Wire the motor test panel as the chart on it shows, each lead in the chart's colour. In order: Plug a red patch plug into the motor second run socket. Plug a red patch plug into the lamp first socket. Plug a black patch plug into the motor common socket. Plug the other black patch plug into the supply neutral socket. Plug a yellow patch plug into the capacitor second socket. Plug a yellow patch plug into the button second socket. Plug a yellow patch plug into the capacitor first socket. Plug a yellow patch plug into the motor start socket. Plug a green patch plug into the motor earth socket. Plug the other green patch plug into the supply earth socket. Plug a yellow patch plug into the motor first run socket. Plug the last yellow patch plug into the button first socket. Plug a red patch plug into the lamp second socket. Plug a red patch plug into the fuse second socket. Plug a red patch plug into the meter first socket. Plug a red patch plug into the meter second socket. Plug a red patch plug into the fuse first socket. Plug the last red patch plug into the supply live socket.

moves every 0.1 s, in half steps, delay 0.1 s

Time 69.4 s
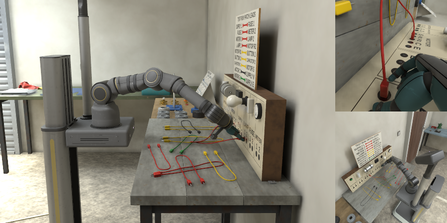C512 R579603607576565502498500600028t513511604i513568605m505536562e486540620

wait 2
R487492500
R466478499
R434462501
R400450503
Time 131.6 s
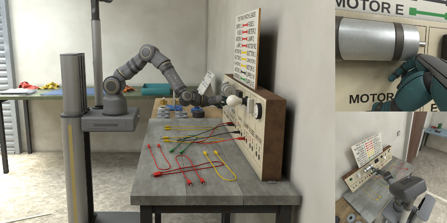C512 R570580672567555549574454451028t512511605i513567605m505536563e474514694

R389506502500498500500
R399504512502494501500
R421510538502482504500
R447516578505466506500
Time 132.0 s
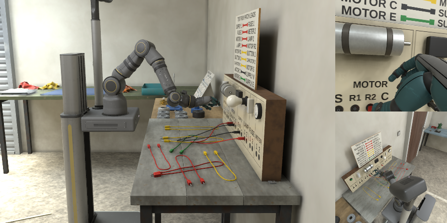C512 R555581673567555550574454452028t513511605i513567605m505536563e469508694

R463524612506448512500e503500512
R475528636508434513500e515510516
R478532646507426518500
R477532648507420520500
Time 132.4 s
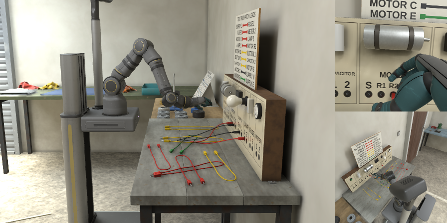C512 R548585689550557566586459470028t513511605i513567605m505536563e470509696

R472532641506416522500
R463532630503414522500
R456530615502414521500
R448530599499412522500
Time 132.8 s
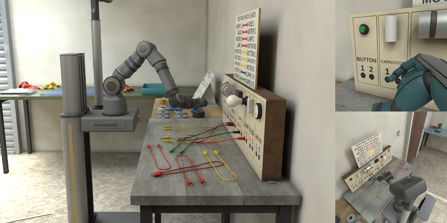C512 R543590710512558581595469508028t513511605i513567605m505536563e474513698

R443530582499414522500
R439530564496412522500
R435530546493414522500
R436528529492414521500
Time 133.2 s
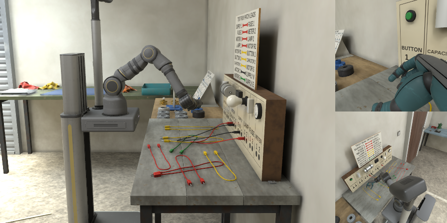C512 R533594723470558576584479549028t513511605i513567605m505536563e480520700

R436530509488414519500
R438530493487414518500
R442534477485412516500
R448538463485414516500
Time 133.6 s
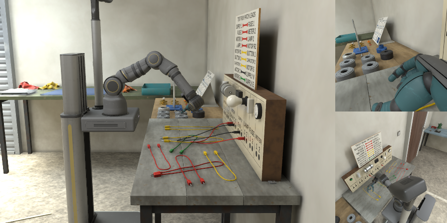C512 R522599724436557551556490582028t513511605i513567605m505536563e485528703

R452548451485414514500
R453562442483418512500
R456572449486432509500
R457576468
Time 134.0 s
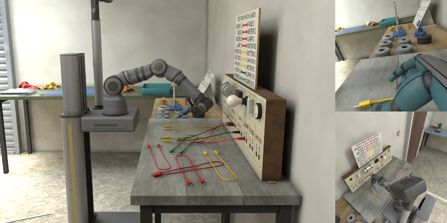C512 R514606716417554514517500599028t513511605i513567605m505536563e490540705

R465564486
R477542498
hold
hold
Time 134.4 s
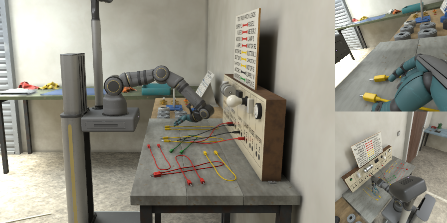C512 R509615713415553501503503600028t513511605i513567605m505536563e491545706

hold
hold
hold
R486500499501498498500t500506500i500495500
R473502500503498500500t500511500i500490500
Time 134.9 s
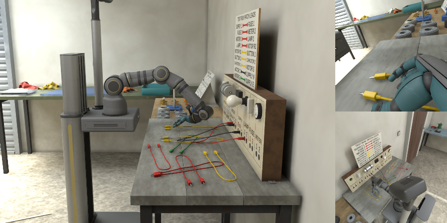C512 R509616713415553500503503600028t513511605i513567605m505536563e491544707

R460510500506498499500t500506499i500494500m500500499
R454518501507500500500t500501500i500500501m500501500
R460528500t500503500i500497500
R467532500t501507499i501492499m500500499
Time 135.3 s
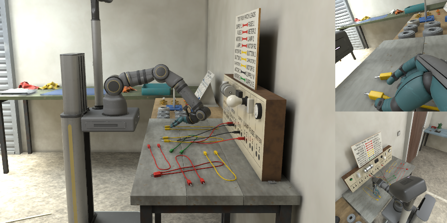C512 R505617713415553501502501600018t513518604i513561605m505536562e491542707

R480526500t500501500i500497500m500499500
Rt500503499i500496499m500499500
Rt500511498i501489497m500500498
Rt499500500i500501500m500501500
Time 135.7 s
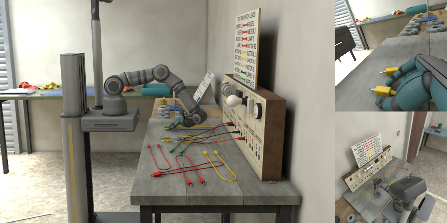C512 R500621714415553502502500600011t513522604i513555605m505536562e491543708

Rt499500500i500501500
Rt499494502i499507502
Rt499498501i499501501m500500501
Rt499502501i500499501
Rt499505500i500497500
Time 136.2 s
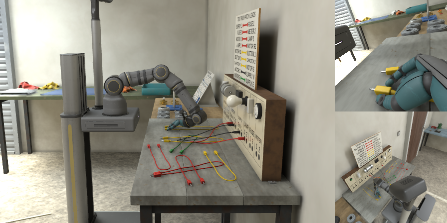C512 R500621714415553502502500600009t514524604i513554605m505537562e491543708

Ri500496500
Rt499505500i500495500
Rt499505500i500495500
Rt499505500i500494500
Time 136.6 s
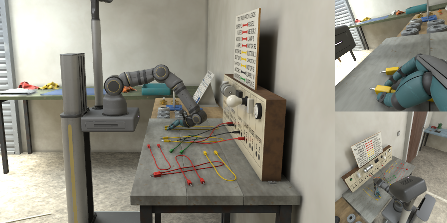C512 R500621714415553502502500600003t514528605i513551606m505537562e491543708

Rt500506498i501493498
Rt501518492i503481491m500500498
Rt503528485i506472484m500500497
Rt503530483i506471482
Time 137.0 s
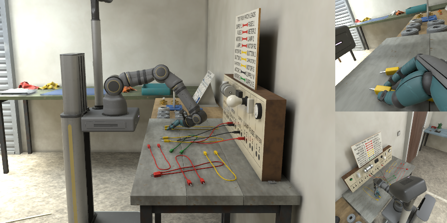C512 R500621714415553502502500600000t514530604i513549605m505537561e491543708

Rt503530484i506471483m500500497
hold
Rm500500497
hold
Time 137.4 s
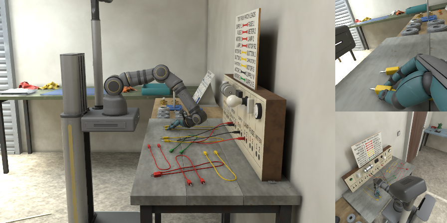C512 R500621714415553502502500600000t514531604i514549605m506537557e491543708

hold
Rm499497497
hold
hold
hold
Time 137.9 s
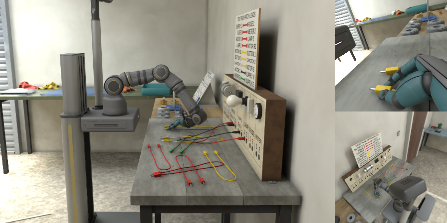C512 R500621714415553502502500600000t514531604i514549605m505534554e491543708

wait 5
R501484498
R501464498
R500434500
R498412499
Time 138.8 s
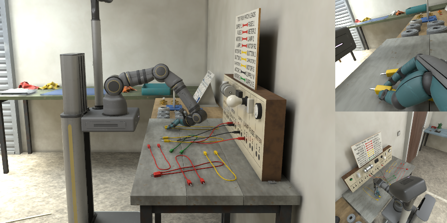C512 R501617713415553502502500600000t514531604i514549605m505534554e490540708

R498396499
R498392499
R500402500
R500420500
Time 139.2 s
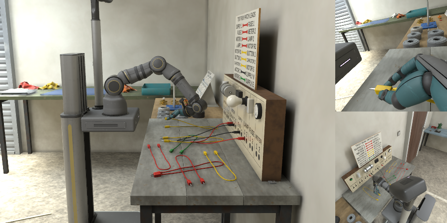C512 R500602713416554502502500600000t514531604i514549605m505534554e486529709

R498446499
hold
hold
hold
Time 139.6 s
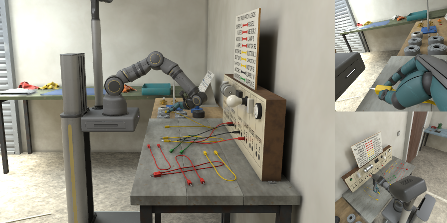C512 R500596713415553502502500600000t514531604i514549605m505534554e484525710

hold
hold
R523494500500502500500
R544490498500510500500
R565488496500530500500
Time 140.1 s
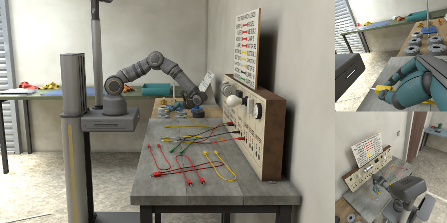C512 R502595713415553503503500600000t514531604i514549605m505534554e485526709

R575490494500552500500e507514450
R576492489500570500500e499500442
R571494488501580498500
R564494488501586498500
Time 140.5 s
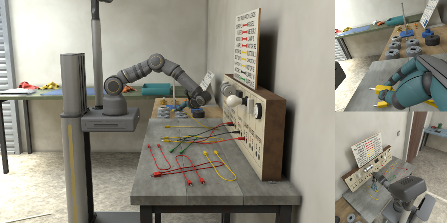C512 R513594713420553527531500595000t514531604i514549605m505534554e485528702

R558494489501588498500
R556496489500588500500
R551496488500588500500
R549496492500588500500
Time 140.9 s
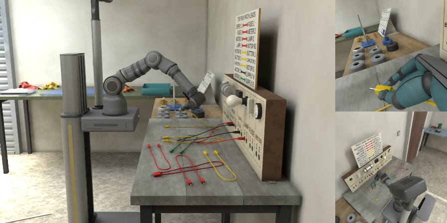C512 R523593713439553559569500572000t514531604i514549605m505534554e482523698

R544496491500588500500
R542496494500588500500
R539498494500588500500
R541498496500588500500
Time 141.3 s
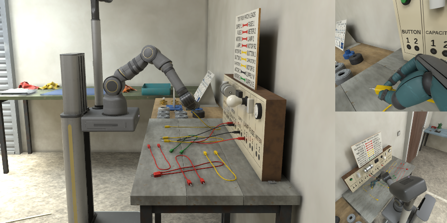C512 R530593713471553580594500534000t514531604i514549605m505534554e476515698

R540498497500588500500
R540498497500586500500
R538498499499586502500
R537498500499586502500
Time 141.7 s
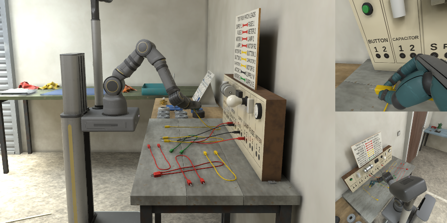C512 R538592713509553584600499490000t514531604i514549605m505534554e469508701

R537500500499588502500
R539500502500588500500
R540502503500588500500
R542504504499588502500
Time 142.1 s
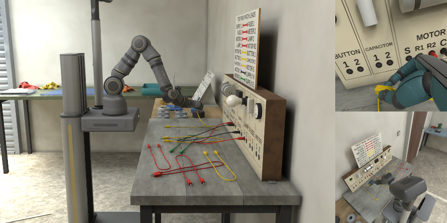C512 R545592713544553572586499448000t514531604i514549605m505534554e464503707

R544506505499588502500e493504580
R545508506500588503500
R550510507502588501500
R554512508500588500500
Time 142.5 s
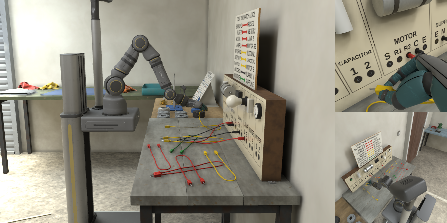C512 R553593712570554546555500416000t514531604i514549605m505534554e463504718

R560516510500588500500
R566524512498588499500
R572532514500584500500
R572542514500566500500
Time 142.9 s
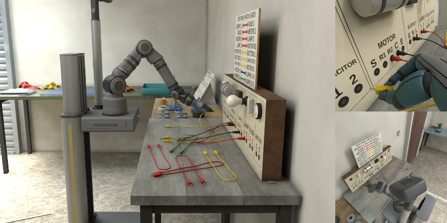C512 R563596712584553511514499401000t514531604i514549605m505534554e468514733

R566548509502544501500
R552546504
R538534499
R522520497
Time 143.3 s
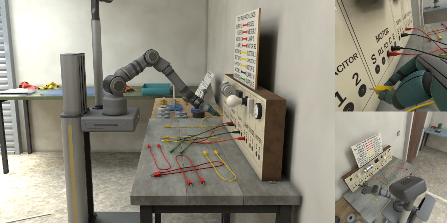C512 R572603713584554496495500400000t514531604i514549605m505534554e476525736

hold
R504504498
hold
hold
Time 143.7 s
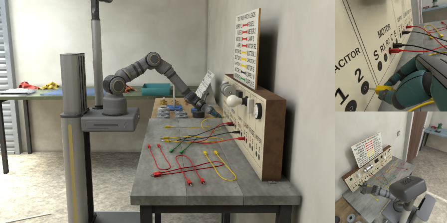C512 R573604713584554495494500400000t514531604i514549605m505534554e477527736

hold
R504498498
R510498497
R514498498
R516498499
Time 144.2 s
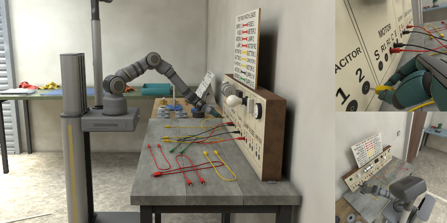C512 R574604713584554495494500400000t514531604i514549605m505534554e477527736

R516498499
R517500498
R518500499
R522500501
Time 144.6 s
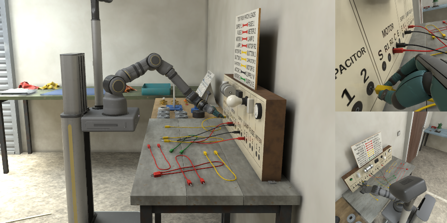C512 R576604713584554495494500400000t514531604i514549605m505534554e478529735

R523500502
R525498504
R524498505
R524500505
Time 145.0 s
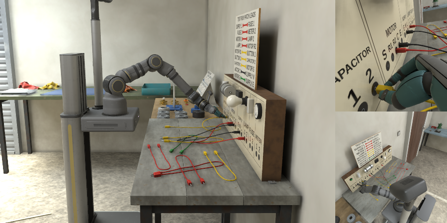C512 R578604713584554495494500400000t513532604i513549605m505534554e480531734

R521500506
hold
hold
hold
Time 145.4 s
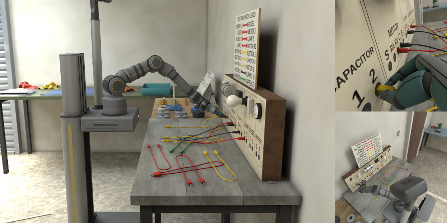C512 R579604713584554495494500400000t512533603i513550605m505534554e481531734

hold
R504500501
R497500498
hold
R497500498
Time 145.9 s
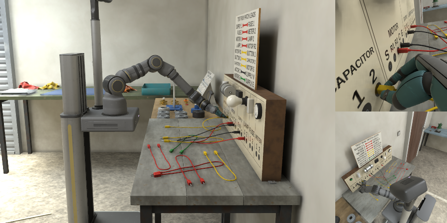C512 R579604713584554495494500400000t512532603i513550605m505534554e480531734

R498500499
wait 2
Rt503522490i504476489
Rt501508497i501491497
Rt500499500i500501500
Rt500499500i500501500
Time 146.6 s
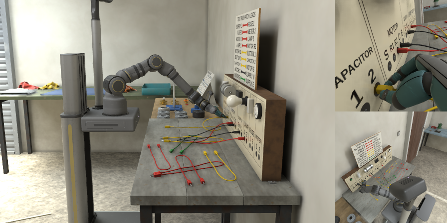C512 R579604713584554495494500400000t513531603i513551606m505534554e480530734

Rt500498500i500501500
Rt500498500i500501500
Rt500493500i500505499m500500501
Rt500488500i500511499m500501503
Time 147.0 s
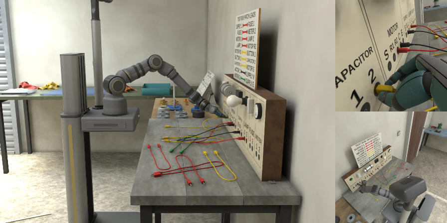C512 R579604713584554495494500400004t512528604i513554606m505534554e480530734

Rt500484501i499515500m501502506
Ri499510500m501502506
hold
Rt500496500i500501500m500501503
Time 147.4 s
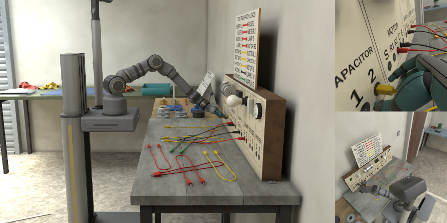C512 R579604713584554495494500400026t512513605i512567605m506536560e480530734

hold
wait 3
R496496499
R478486499500496500500
R458474499500488500500
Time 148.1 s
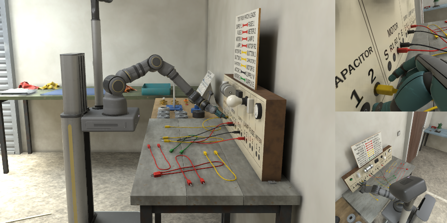C512 R579604713584554495494500400029t512511604i513568605m505537562e480530734

R441466498500468500500
R431464496500446500500
R426470495500428500500
R426480495500420503500
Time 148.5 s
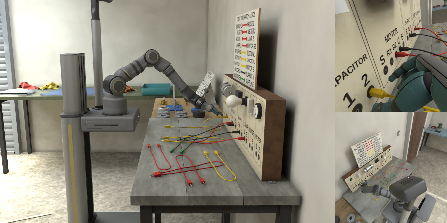C512 R571598714584553509511499401029t512511604i513568605m505537562e472518735

R430490497502416504500
R434496501502412504500
R441498506503408502500
R446498509502406501500
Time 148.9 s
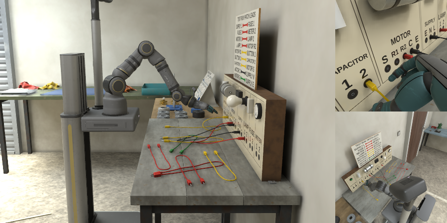C512 R561596714573554542550499414029t512511604i513568605m505537562e468509721

R447498510503406500500
R450500510502406501500
R453502510502406501500e520514433
R456504509502406501500
